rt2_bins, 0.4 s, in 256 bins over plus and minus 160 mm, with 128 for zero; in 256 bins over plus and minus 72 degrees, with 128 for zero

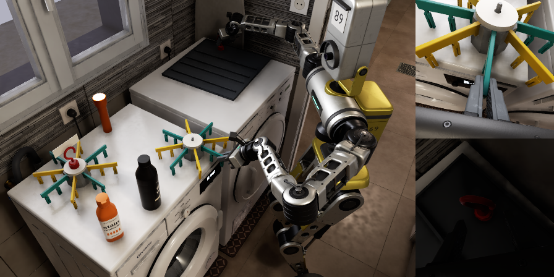R 357 -771 1004, 22 -53 -82, -92 -38 0, 56. L 437 49 973, 62 -44 -65, -58 -81 0, 7. Base. Camera 544 935 1915, -4 -72 -69, -100 6 0

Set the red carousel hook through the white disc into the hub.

0 131 123 117 128 128 128 143 128 128 128 128 128 128 241 128 128 128
